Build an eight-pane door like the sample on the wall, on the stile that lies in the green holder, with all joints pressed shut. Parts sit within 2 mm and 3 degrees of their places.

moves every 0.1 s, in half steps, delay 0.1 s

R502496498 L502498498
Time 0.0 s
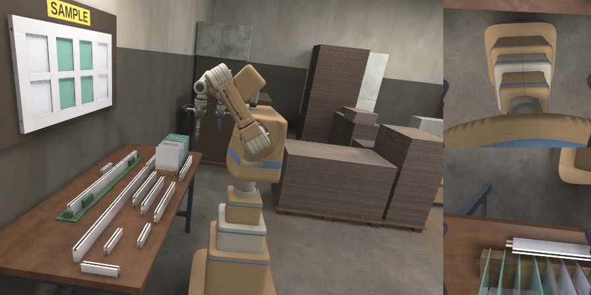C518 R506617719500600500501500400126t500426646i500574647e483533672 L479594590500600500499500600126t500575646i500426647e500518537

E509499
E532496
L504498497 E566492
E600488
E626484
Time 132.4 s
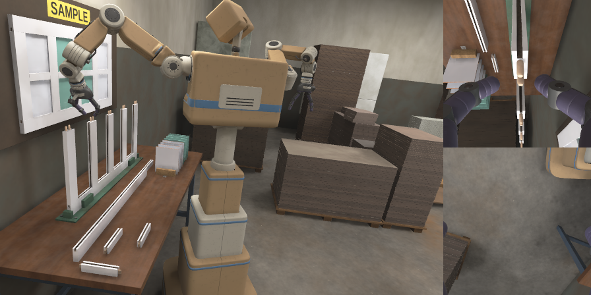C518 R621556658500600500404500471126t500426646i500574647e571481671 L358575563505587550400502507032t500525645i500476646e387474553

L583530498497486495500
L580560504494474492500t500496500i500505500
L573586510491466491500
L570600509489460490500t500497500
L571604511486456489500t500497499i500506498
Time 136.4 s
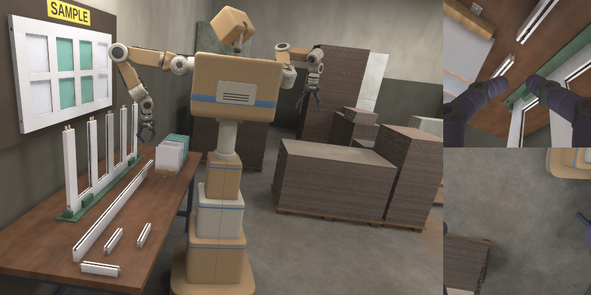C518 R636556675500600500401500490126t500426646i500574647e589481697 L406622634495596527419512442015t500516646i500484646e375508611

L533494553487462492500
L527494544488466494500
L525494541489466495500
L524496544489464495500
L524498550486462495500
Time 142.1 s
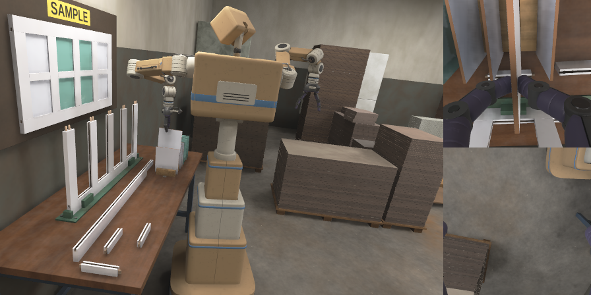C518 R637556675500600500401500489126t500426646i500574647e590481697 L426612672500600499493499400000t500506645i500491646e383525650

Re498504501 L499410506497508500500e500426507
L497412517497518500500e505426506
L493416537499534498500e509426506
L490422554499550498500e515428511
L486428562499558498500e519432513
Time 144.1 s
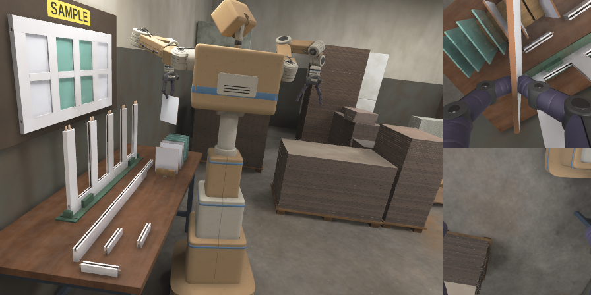C518 R637544675500600500401500490126t500426646i500574647e589469696 L421564690501600497441499419000t500506645i500491646e387485653

R502472496e501472504 L502472499e502468506
R500488497 Le501484504
hold
hold
hold
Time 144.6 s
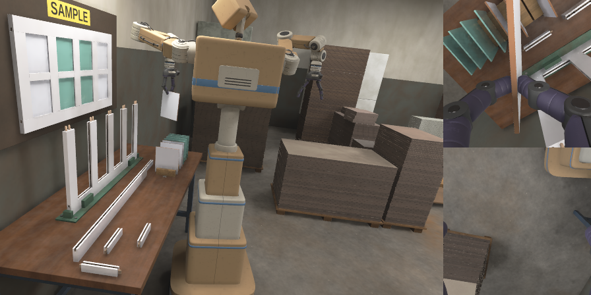C518 R637539675500600500401500490126t500426646i500574647e590463697 L422559690501600497441499419000t500506645i500491646e387479653

hold
B502499502
B507497511
B514494524
B521491538
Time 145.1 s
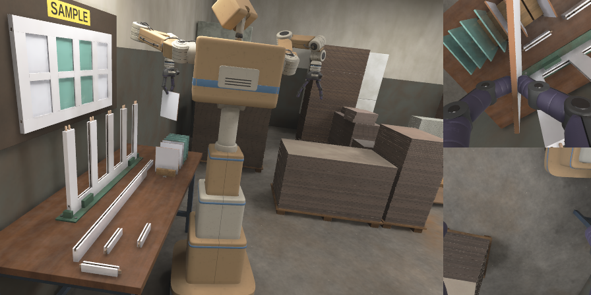C518 R636539677500600500401500488126t500426646i500574647e589463699 L421559689501600498442499419000t500506645i500491646e387479653

B529488550
B535486560
B539484567
B543483574
B542484573
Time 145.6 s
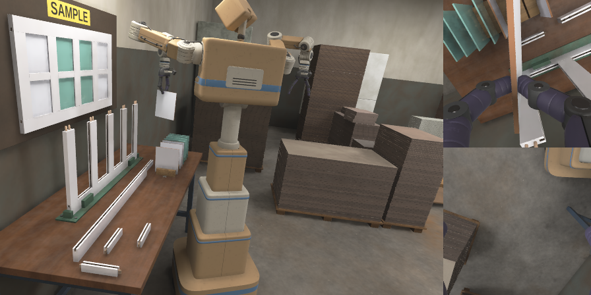C518 R627539715500600500405500470126t500426646i500574647e577464727 L414559687502600498458499409000t500506645i500491646e387479645

B543483574
B541484570
B537486563
B531488553
B523490541
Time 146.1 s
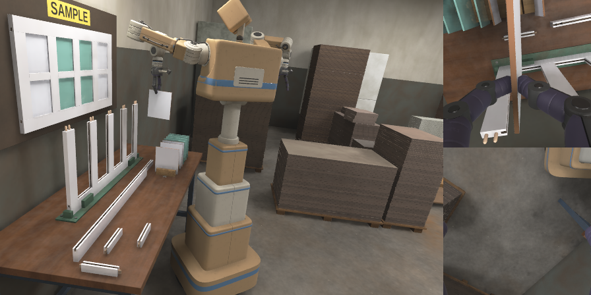C518 R605539762500600500415500447126t500426646i500574647e553463760 L405559681502600498482499402000t500506645i500491646e389479633

B516493528
B508496514
hold
hold
hold
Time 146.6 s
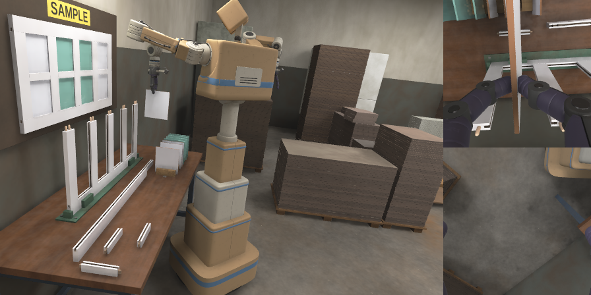C518 R594539776500600500420500440126t500426646i500574647e543463770 L402559678502600499491499400000t500506645i500491646e391479628

hold
hold
hold
hold
hold
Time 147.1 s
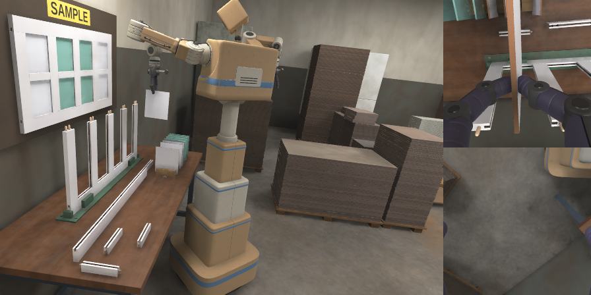C518 R594539776500600500420500440126t500426646i500574647e543463770 L402559679502600498490499400000t500506645i500491646e391479629

L494488499500506500500
L482476500500514500500
L464458501500526500500
L450444500500538498500
L440434503502548498500
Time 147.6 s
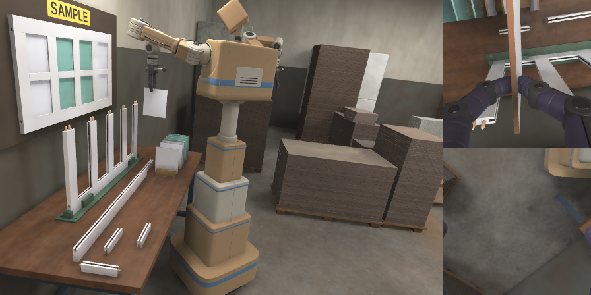C518 R594539776500600500420500440126t500426646i500574647e543463770 L398555679502600498480499402000t500506645i500491646e392476628

L438434505502556498500e525438516
L442440507502560500500e533432527
L451448510502562500500e533440535
L461458512500564500500t500473482i500543466e526460540
L465466513500564500500e520474544
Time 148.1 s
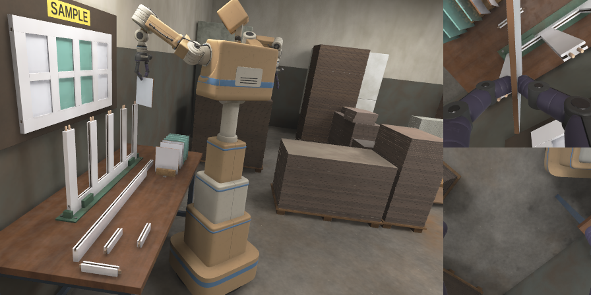C518 R594539776500600500420500440126t500426646i500574647e543463770 L383540681504600498437501423000t500506645i500491646e398461632

L469472513502564500500
L471476513502566500500
L473478512502564500500
L473480514502562500500
L473484514500560500500
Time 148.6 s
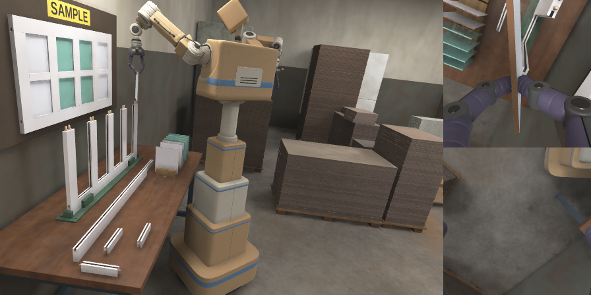C518 R594539776500600500420500440126t500426646i500574647e543463770 L374533684504600497405503470000t500506645i500492646e403456642

L473494512500556500500
L477512508500536500500
L480526502500518500500
L490530497
L498526496
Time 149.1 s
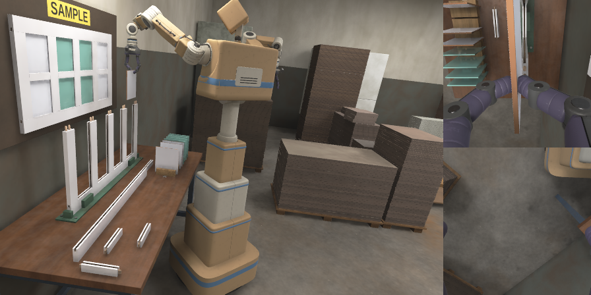C518 R594539776500600500420500440126t500426646i500574647e543463770 L367534688504600496400505507000t500506645i500492646e403460651

L504514498
hold
L504498498
hold
hold
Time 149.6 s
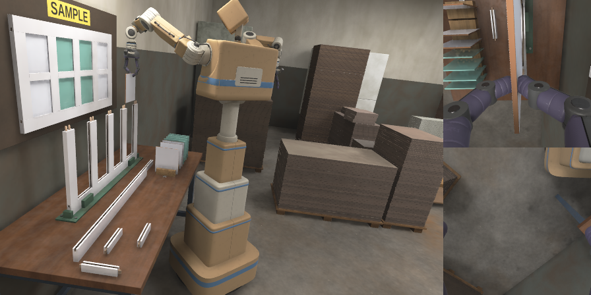C518 R594539776500600500420500440126t500426646i500574647e543463770 L366538688504600496400504508000t500506645i500492646e401462651

hold
R502498498 L504496496
L505496493
hold
hold
hold
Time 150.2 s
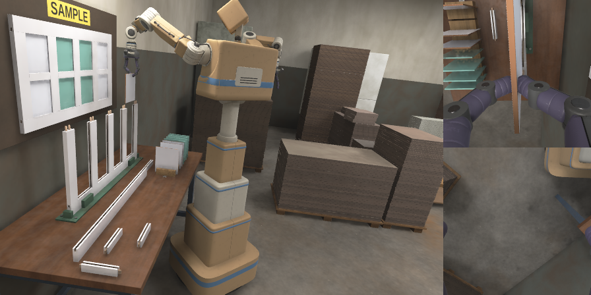C518 R594539776500600500420500440126t500426646i500574647e543463770 L366538687504600496400504508000t500506645i500492646e401462650

L500504500
L496512500
L498518500
L502522500
L504520498
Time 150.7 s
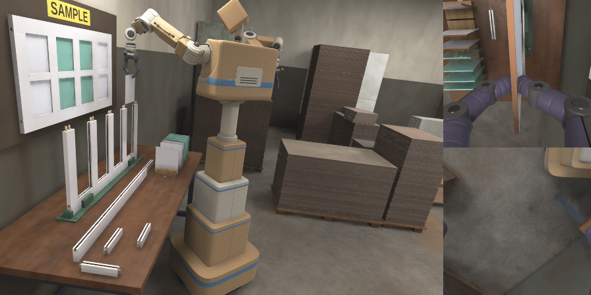C518 R594539776500600500420500440126t500426646i500574647e543463770 L365541687504600496400504508000t500506645i500492646e401463651

L504516496
L504508496502500500500
L504500498
hold
hold
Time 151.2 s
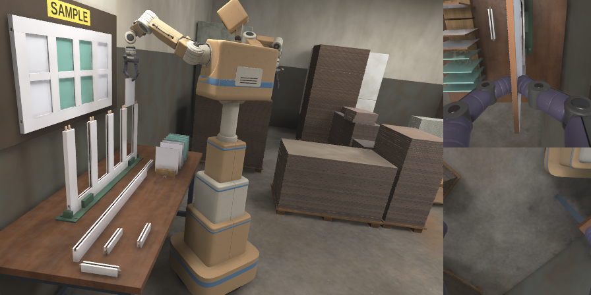C518 R594539776500600500420500440126t500426646i500574647e543463770 L365545687504600496400505508000t500506645i500492646e399465649

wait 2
L504500496
L504502496
L504504496
L504504496t500473483i500543465
L504504498
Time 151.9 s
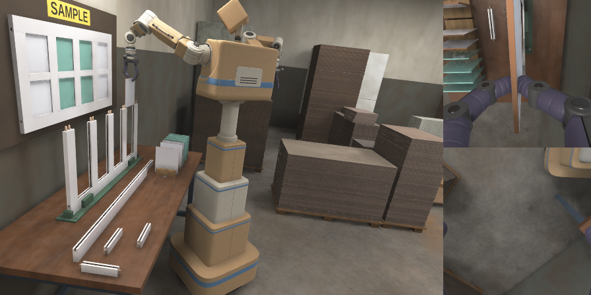C518 R594539776500600500420500440126t500426646i500574647e543463770 L365545687504600497400504508000t500506645i500492646e399465649

L504504498
hold
hold
hold
hold
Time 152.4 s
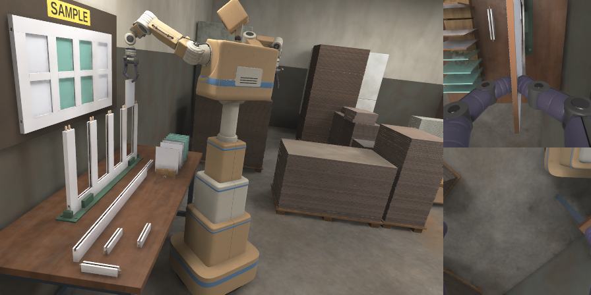C518 R594539776500600500420500440126t500426646i500574647e543463770 L365547687504600497400504508000t500506645i500492645e398466649

L504490498
L504482500498498498500
L504478500
L502480500
L502490498
L504502498
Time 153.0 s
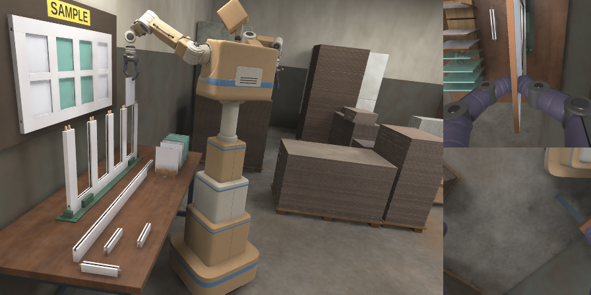C518 R594539776500600500420500440126t500426646i500574647e543463770 L365543688505600496400505507000t500506645i500492645e400465651

hold
hold
hold
L502500496500502500500
L502502496
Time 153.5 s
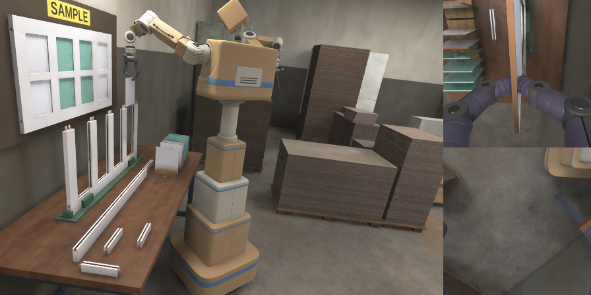C518 R594539776500600500420500440126t500426646i500574647e543463770 L365544688505600496400505507000t500506645i500492645e400465651

L502506496
L502508498
L504508498
L504506498
hold
